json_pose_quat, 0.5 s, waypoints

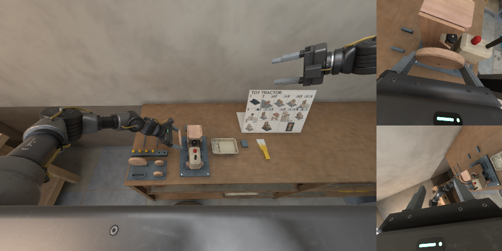R 558 -314 1332, 43 75 -50, -25 -44 -86, 70. L 519 51 922, 7 -70 -71, -99 -11 2, 105. Base. Head 0 55. Camera 122 1 1623, 57 0 -82, 0 -100 0
{"right": {"position": [0.558, -0.314, 1.332], "rotation": [0.482, -0.838, 0.224, -0.127], "gripper": 0.070}, "left": {"position": [0.519, 0.051, 0.922], "rotation": [0.258, 0.691, -0.615, 0.277], "gripper": 0.105}, "base": [0.000, 0.000, 0.000], "head": [-0.002, 0.959]}

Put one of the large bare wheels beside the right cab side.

{"right": {"position": [0.558, -0.316, 1.332], "rotation": [0.483, -0.837, 0.224, -0.126]}, "left": {"position": [0.542, 0.023, 0.866], "rotation": [0.265, 0.658, -0.650, 0.272], "gripper": 0.094}}
